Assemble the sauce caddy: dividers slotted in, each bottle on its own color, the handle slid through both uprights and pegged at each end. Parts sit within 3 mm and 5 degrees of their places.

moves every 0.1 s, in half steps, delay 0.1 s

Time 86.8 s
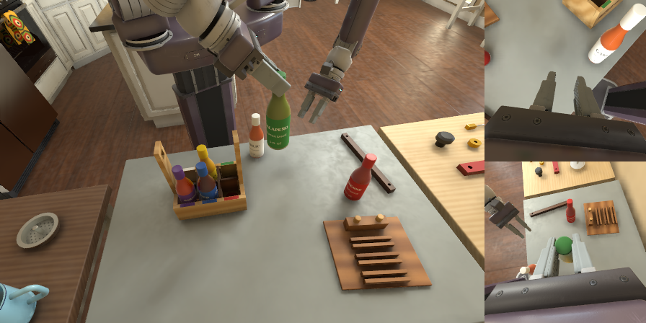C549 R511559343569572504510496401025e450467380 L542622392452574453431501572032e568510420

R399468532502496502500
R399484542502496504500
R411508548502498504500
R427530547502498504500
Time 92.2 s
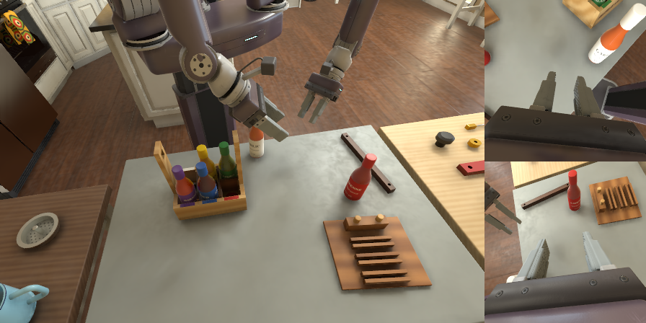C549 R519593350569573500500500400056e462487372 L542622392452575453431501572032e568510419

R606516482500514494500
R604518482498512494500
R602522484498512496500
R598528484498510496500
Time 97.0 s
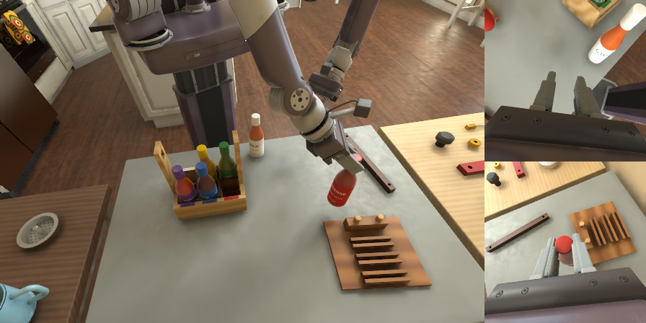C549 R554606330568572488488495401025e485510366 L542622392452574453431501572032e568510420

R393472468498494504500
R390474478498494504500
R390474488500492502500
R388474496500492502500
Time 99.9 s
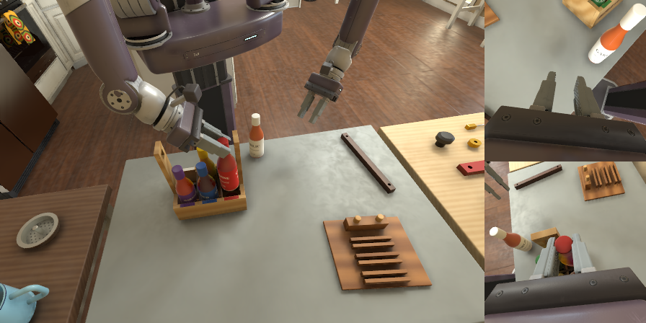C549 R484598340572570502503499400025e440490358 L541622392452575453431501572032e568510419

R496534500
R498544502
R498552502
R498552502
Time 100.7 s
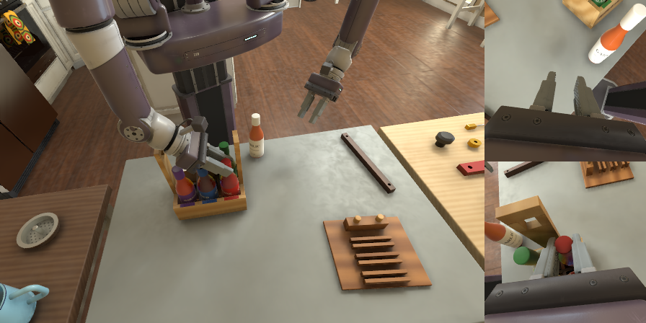C549 R483615340572570502503499400025e440506351 L541622391452575454431501572032e568510419

R498500502500500502507
hold
R500498500
hold
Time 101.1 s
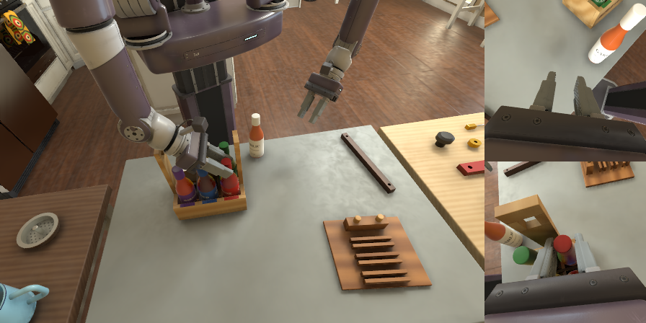C549 R483615340571570502503500400032e440507350 L541622392452575454431501572032e568510419

hold
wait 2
R498474502 L484478504500504500500
R498450502 L466456507500508500524
R496436500 L444434509500516500500
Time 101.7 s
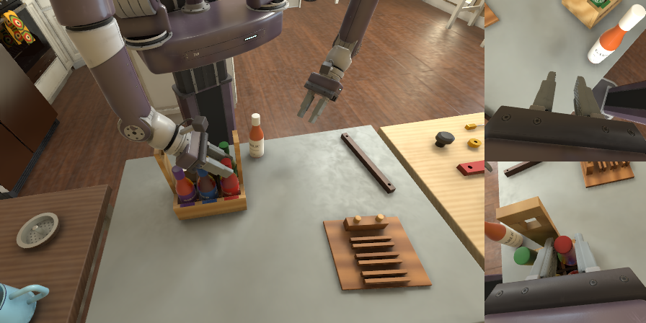C549 R483613340571570502503500400032e440505351 L540620392452575454432501573032e568508419

R492438494500500502500 L428424511500522502500
R484462476500500504500 L416426509500524502500
R477496458500500504500 L412438503498524502500
R467524437500500508500 L416464495498522502500
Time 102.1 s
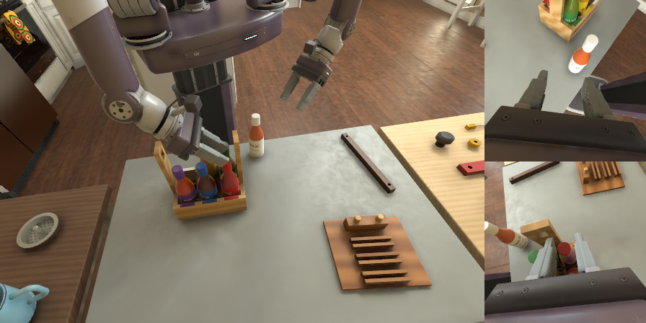C549 R482602338570572501502499400032e439494355 L526606394446575461442501582056e556494417

R455540421498500510500 L424494491500518502500
R448532411498500510500 L442518489500512502500
R448514409498500508500 L460530489
R459500425 L480522494
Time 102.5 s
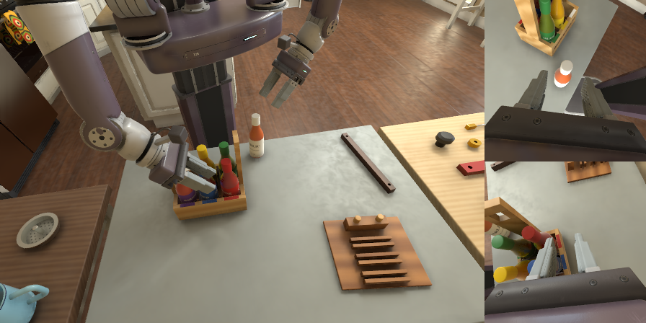C549 R473608322566575501503499400032e434500347 L511603391441575468453501588056e545491411

R469494447
R484494472 L500500504
hold
L500498502500502500500
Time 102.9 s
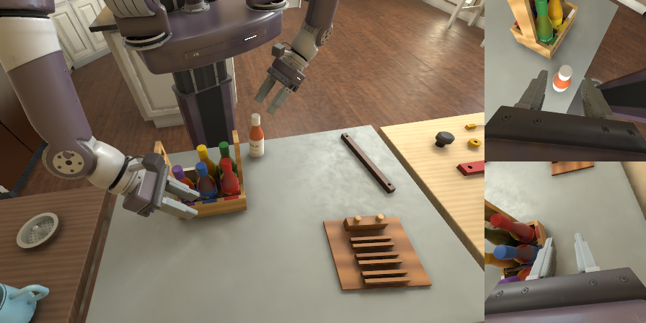C549 R466608309564577501503499400032e430503343 L508606390441574468453501589056e543495409

hold
hold
hold
hold
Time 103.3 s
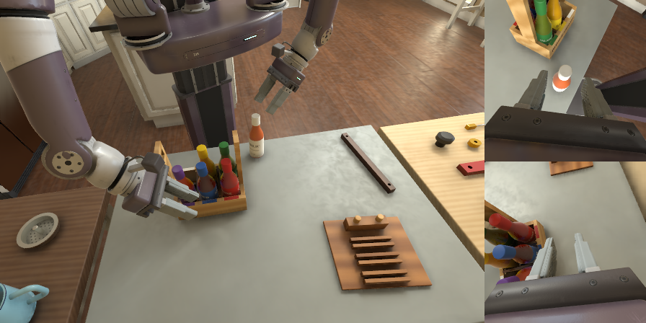C549 R466608309564577501503499400032e430504343 L508606390441574469454500589056e543494409

R502496504 L502500504
hold
L502498504
hold
hold
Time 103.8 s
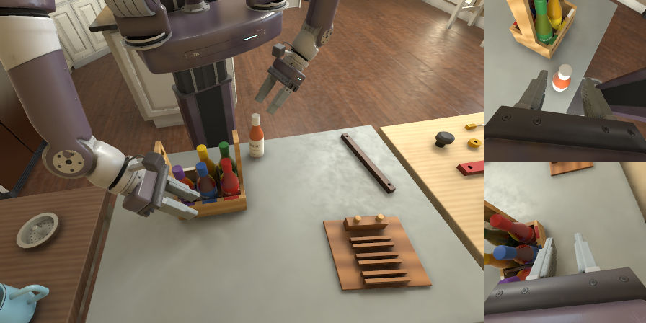C549 R466608309564577501503499400032e430503343 L508606391440574469454500589056e543495409

hold
L492512498
L482526494
L474538490
L472544488
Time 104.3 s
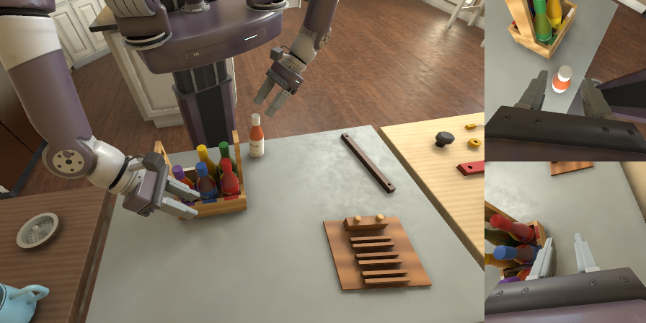C549 R466608309564577501503499400032e430503343 L507609390440574469454500589056e542497407

L474538488498498500500
L480528492
L490514498
L498504502
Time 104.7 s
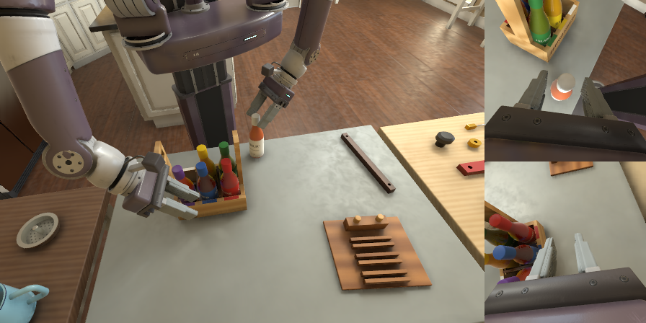C549 R466608309564577501503499400032e430503343 L501617387441574469454501589056e537506402

hold
L502498502500500500460
L500498502500500500460
L500498502500500500461
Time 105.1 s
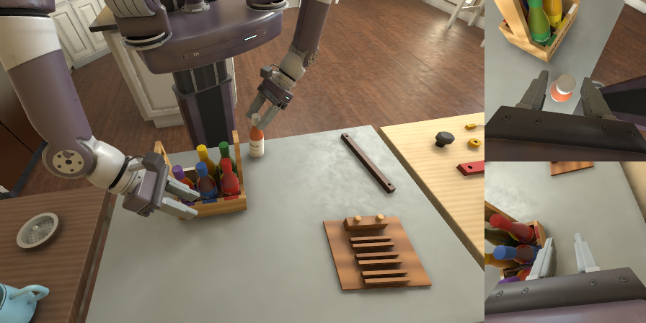C549 R466608309564577501503499400032e430503343 L501618387441574468454501589039e537507402

hold
hold
hold
L496480504
L488460504
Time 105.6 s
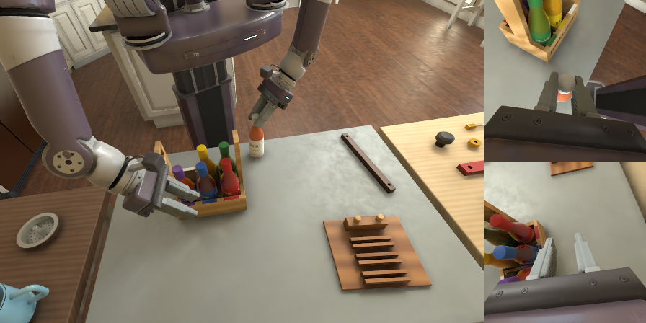C549 R466608309564577501503499400032e430503343 L501618387441574468454501589025e537506402

L462446509500504500500
L434442511500506500500
L412444509498508502500
L400450506498510502500
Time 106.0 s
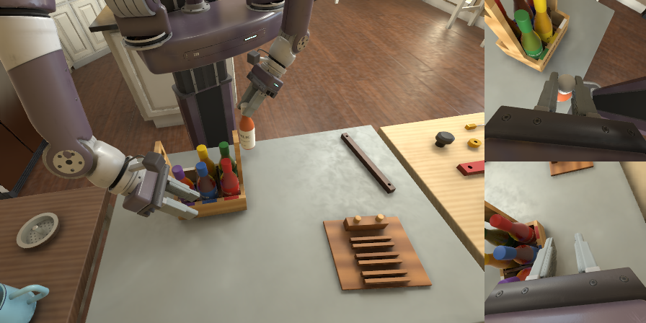C549 R466608309564577501503499400032e430503343 L491607388441575470456501590025e528496404

L398454496500510502500
L400454484500510502500
L403456464498510502500
L411460445498508502500
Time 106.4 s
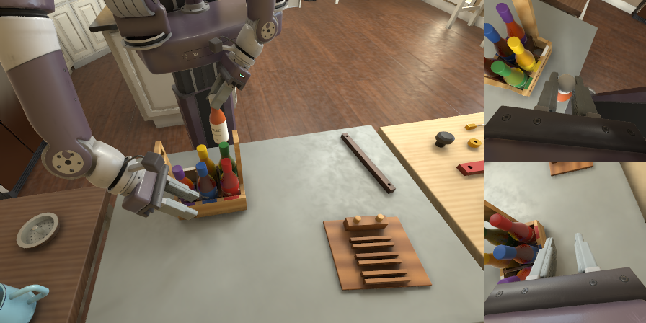C549 R466608309564577501503499400032e430503343 L472599386439575475462500592025e508487408

L425464427
L439468413498502502500
L452476401
L462484397
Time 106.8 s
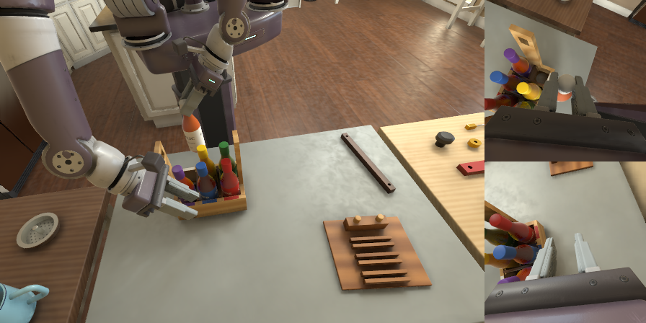C549 R466608309564577501503499400032e431503343 L455592372437575477466500594025e499484407

L474498408
L485510430
L493524460
L500532484
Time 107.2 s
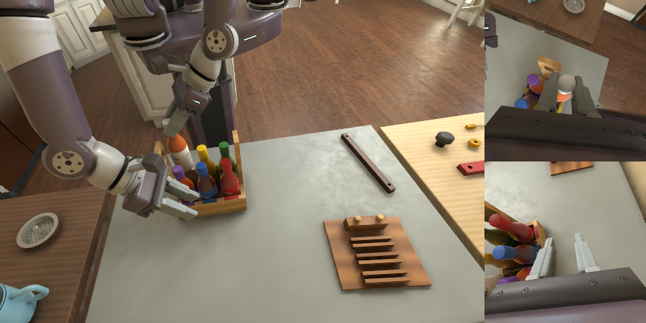C549 R466608309564577501503499400032e431503343 L448592352437574477466500594025e496489399

L504524500
hold
hold
hold
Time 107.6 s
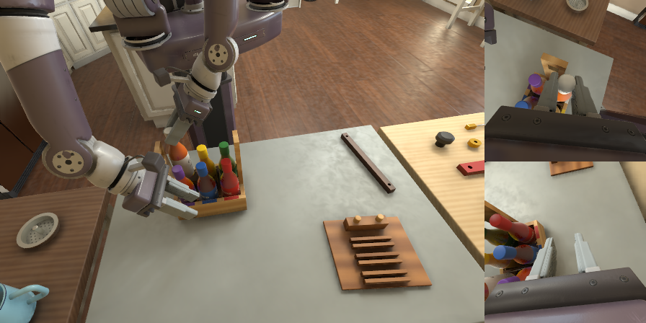C549 R466608309564577501503499400032e431503343 L448596351437574477466500594025e495493396

L502510504
L502522504
L502532504
L502538502
L502546502
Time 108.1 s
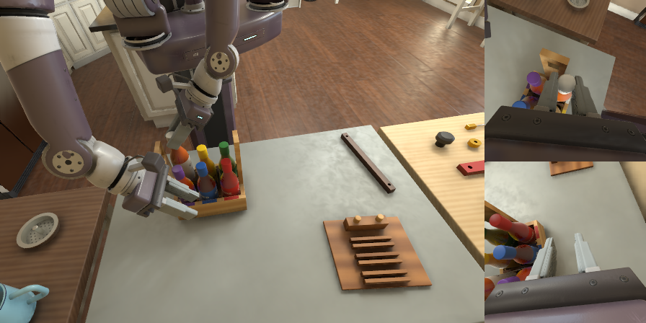C549 R466608309564577501503499400032e431503343 L449601351437574477466500594025e495497395

L502552504
L500548504
L500538506
L502518504
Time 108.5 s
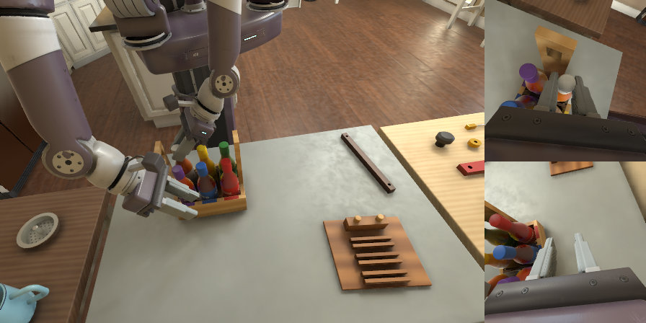C549 R466608309564577501503499400032e431503343 L448612351437574477466500594025e494506391

L502504504500500500510
L502500504500500500507
hold
hold
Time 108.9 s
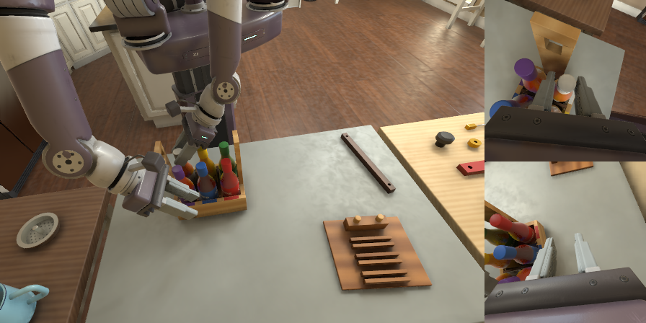C549 R466608309564577501503499400032e431503343 L449615351437574477466500594032e494509391

hold
hold
L514482508
L532462513
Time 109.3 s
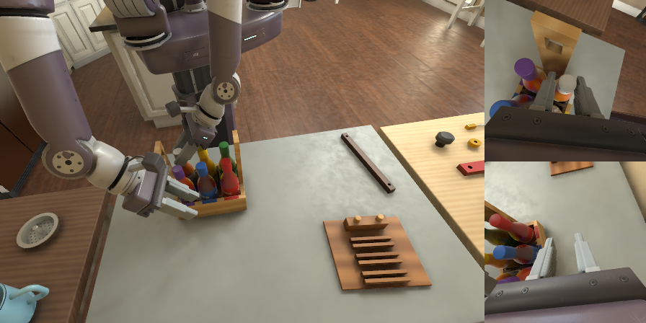C549 R466608309564577501503499400032e431503343 L449615351437574477466500594032e494509391

L548442519
R502498504 L558432525
L562428525
L562432525
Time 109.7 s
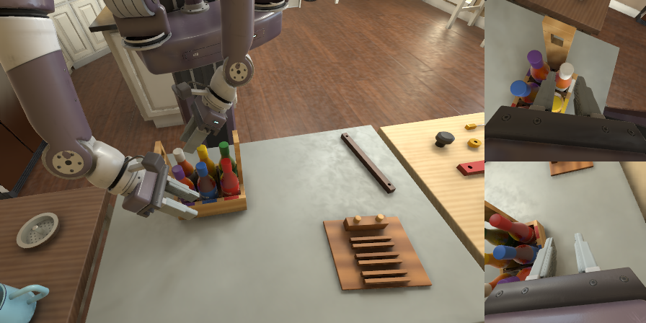C549 R466608309564577501503499400032e431503343 L458604354437574476466501594032e501498394

L560450525
L564474527500500500512
L579496535
L593510540
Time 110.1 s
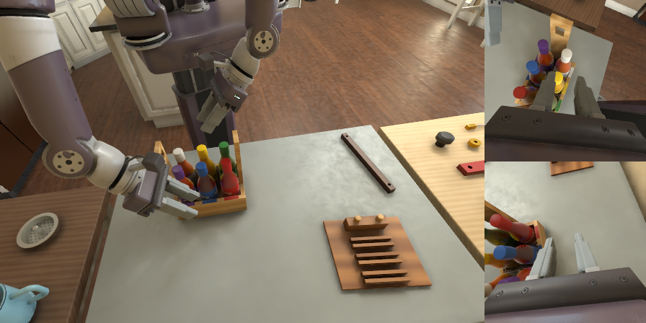C549 R466608309564577501503499400032e431503343 L471594359437574476465501594044e510488400

L601520542
L601524544
L599528544
L599530544502500498500
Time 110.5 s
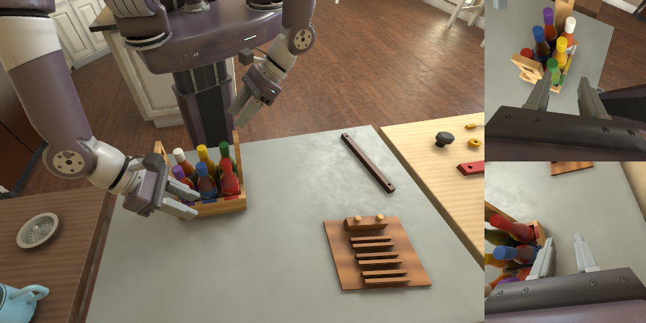C549 R466608309564577501503499400032e431503343 L488597366437574476465501594044e525489401

L597530540502490498500
L593530536502478498500
Re500500502 L585530533502470498500e570520521
L578528529502464496500e560518525
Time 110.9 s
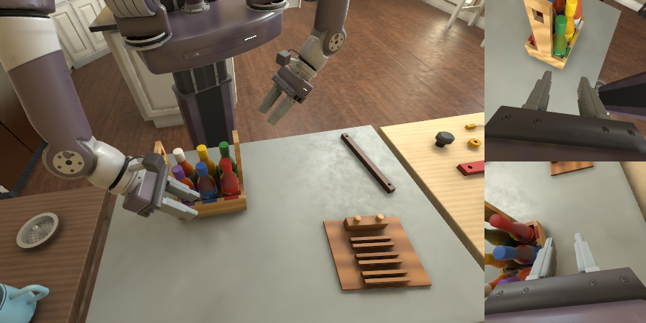C549 R466608309564577501503499400032e430503343 L511604375439574472458500591044e541494404

L572526527502462496500e552518529
L568524525502462496500
L566522523502462498500
L564522521500462498500
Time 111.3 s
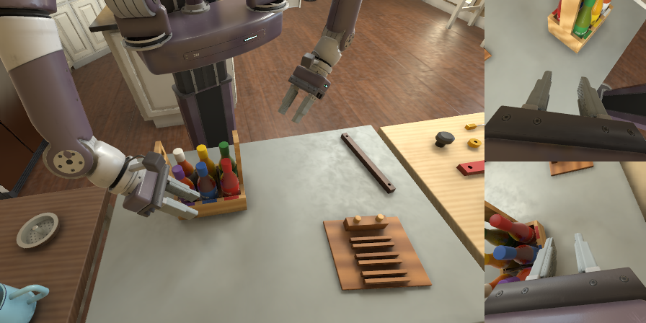C549 R466608309564577501503499400032e430504343 L527610381449575458436500577044e553498410

L562522521502462498500
L562522521502460498500
L560522521502460498500
L560524521502462496500
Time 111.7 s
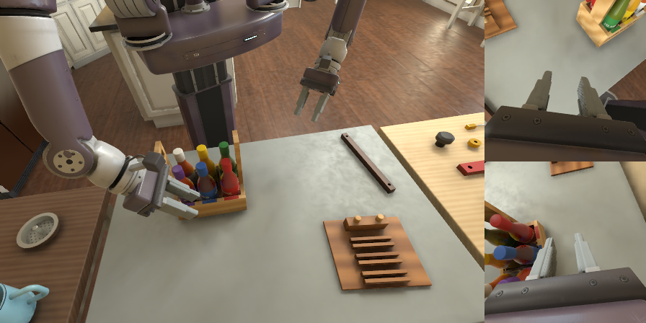C549 R466608309564577501503499400032e430504343 L538614384461576447420500559044e561502417

L560524521502462496500
L560524523502462498500
L560524523502462498500
L560524523502462500500
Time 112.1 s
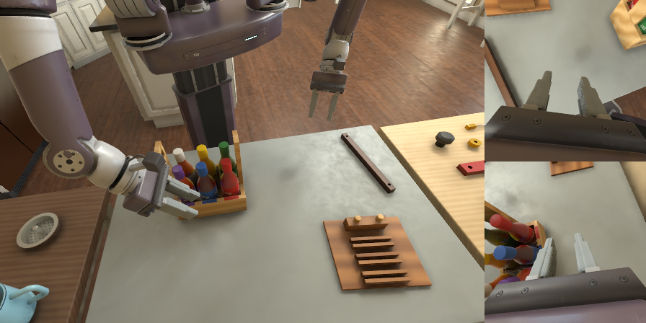C549 R466608309564577501503499400032e430504343 L553620389480577439405500531044e566507424

L562526525502462500500
L564528525504462498500
L566532527504460498500
L566536529502460500500
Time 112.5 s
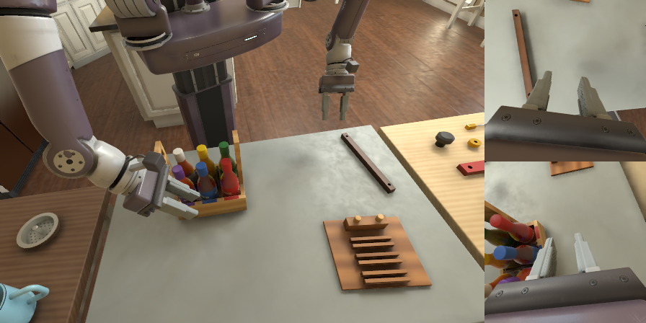C549 R466608309564577501503499400032e431504343 L566625394497577437400500505044e570512430

L568540529502462500500
L562542525502468498500
L542544517502476498500
L522540512502486498500
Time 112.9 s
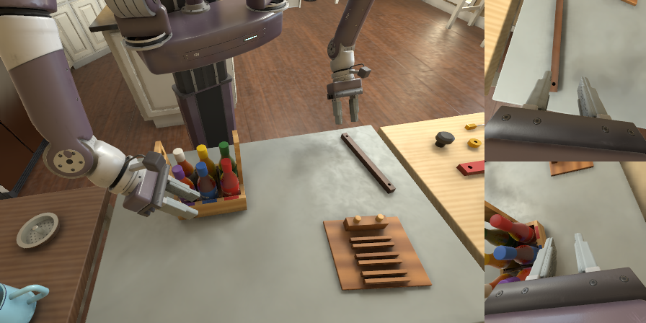C549 R466608309564577501503499400032e431504343 L580634399513578439402500479044e574520434

L508524506
hold
L498498502500498500500
hold
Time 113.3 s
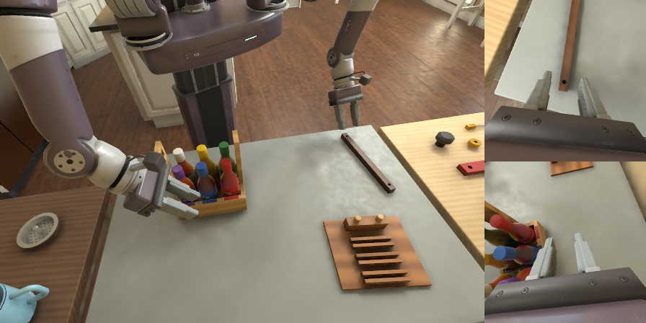C549 R466608309564577501503499400032e430504343 L583640401517579441404501473044e575526435

L500502500
L500522500
L498542500
L496552502
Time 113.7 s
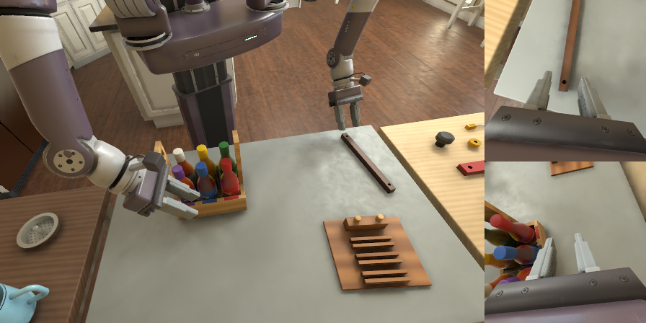C549 R466608309564577501503499400032e431504343 L583641400518578441404500472044e575527434

L498546502
L500526502
L500506502
hold
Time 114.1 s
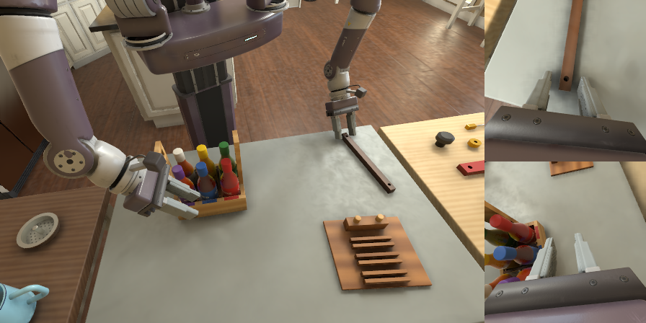C549 R466608309564577501503499400032e430504343 L583651400517578440404500472044e575537434

L498498502500500500460
L500498502500500500460
L500498502500500500470
hold
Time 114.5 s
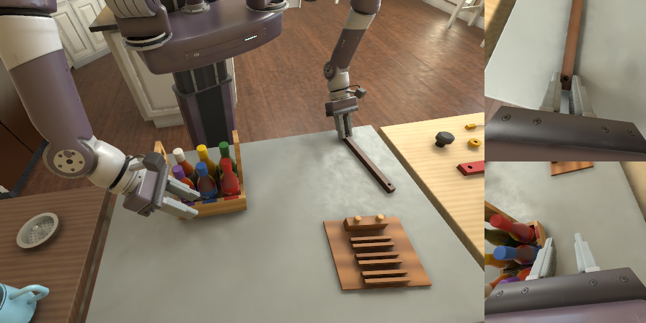C549 R466608309564577501503499400032e430504343 L583651400517579441404500472017e575537434

hold
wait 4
R500482502 L498476500500504500500
R500466502 L498454500500508500500
R500452504 L494436500500520500500
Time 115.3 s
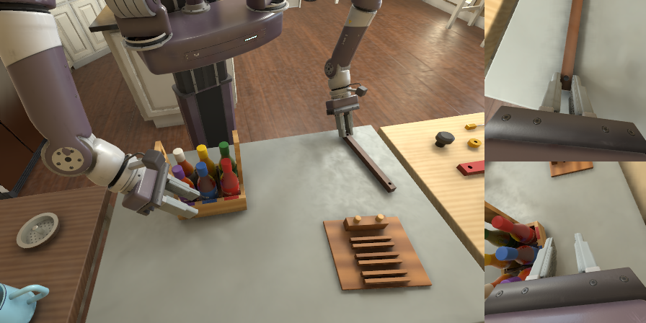C549 R466606309564577501503499400032e431503344 L583648400516579441403501474018e575535434

R498446504 L490430496498530500500
R498450502 L486432486498534500500
R498462500 L482438478498534500500
R498480500 L476442470500534500500
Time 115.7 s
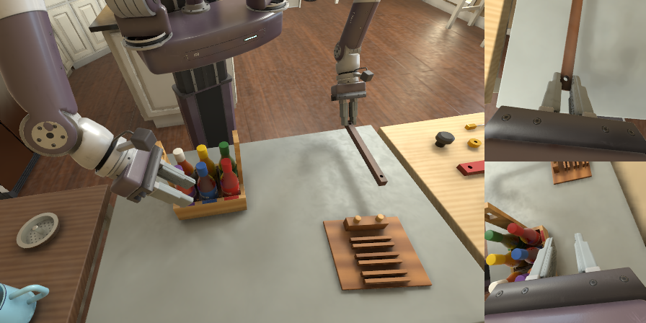C549 R466596310564577500503498400032e431495347 L580634398504579438400501494018e576521435

L471448466500532502500
L473454468498528502500
L478462476498520500500
L488476486498510500500
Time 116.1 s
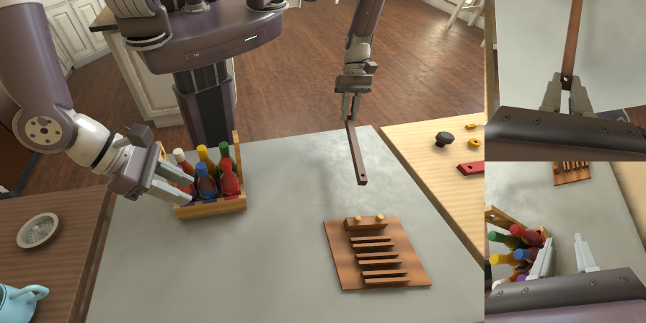C549 R466594309564577501503499400032e431493348 L575624392491579439401501516018e574511431

hold
hold
hold
hold
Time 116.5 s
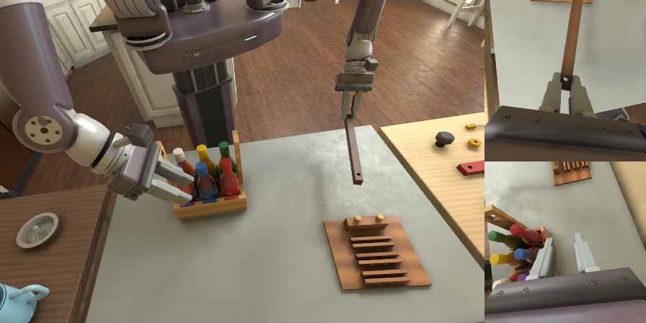C549 R466594310564577501503499400032e431493348 L574622390489579439402500518018e573508430

hold
R498498500
R496498500
hold
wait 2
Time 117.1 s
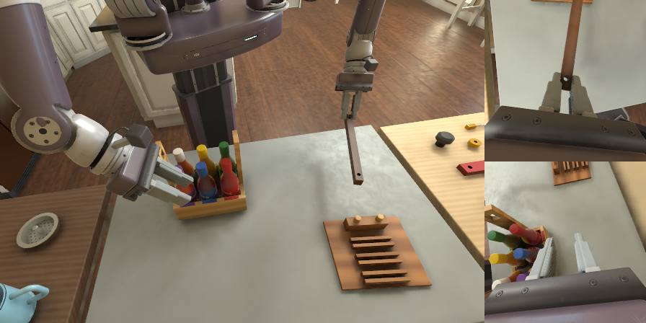C549 R466594309564577501503499400032e430493348 L574622390489579439402500518018e573508430

B501502496
B503509484
B505518468
B508527453
B511534442
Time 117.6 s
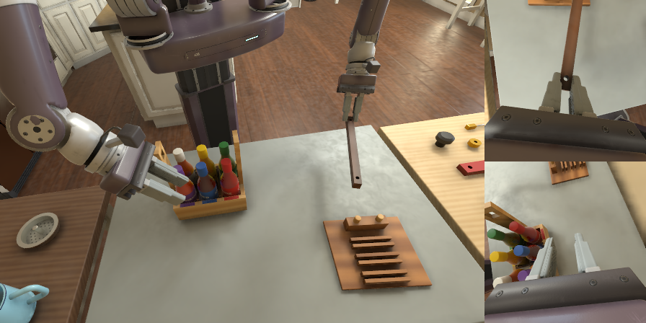C549 R462594310564577498498499400032e430493351 L574622386487579440403501523018e576508426

R506498504 B512538434
B513539431
B513538432
B511534440
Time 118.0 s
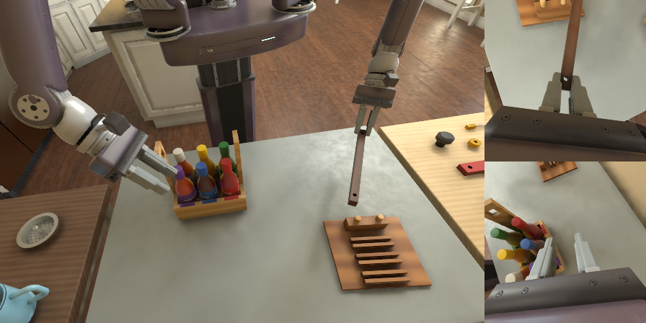C549 R454594316562577486479499402032e429493362 L579622370475579443409500541018e586508408

B508527452
B506519466
B503510482
hold
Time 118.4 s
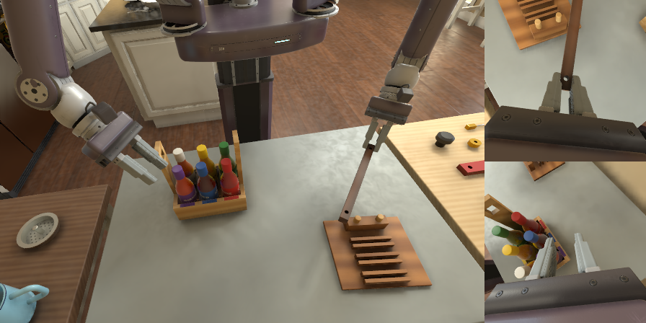C549 R448594322560577477465499406032e429493371 L579622357467579448416500554018e591508394

hold
hold
hold
hold
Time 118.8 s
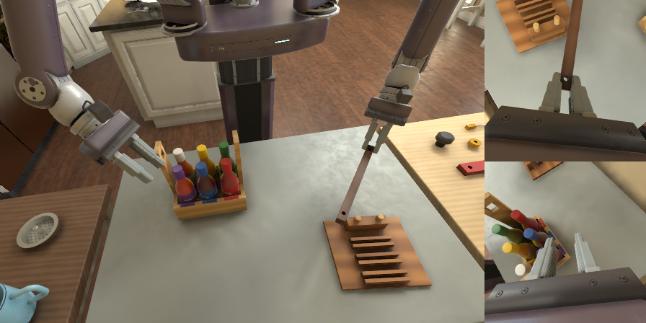C549 R447594322560577476464499407032e429493372 L578622356467579448416501554018e592508393

hold
hold
hold
R502492522500500498500 L494486504500508500500
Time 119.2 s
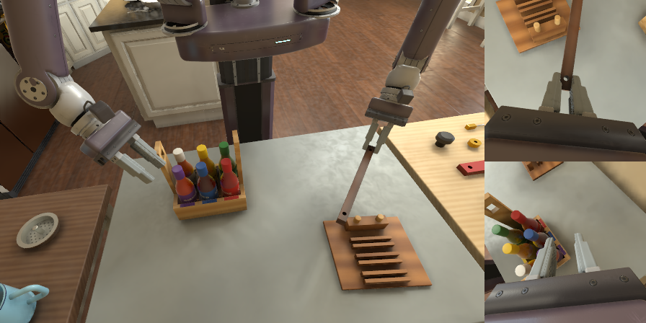C549 R447594322559577476464499407032e429493372 L578622356467579448416500554018e592508393

R507484544498500496500 L492474504500516500500
R513478566496502494500 L488466506498524500500
R517474582496502490500 L484462508498530502500
R518474590498502488500 L482462508500534502500
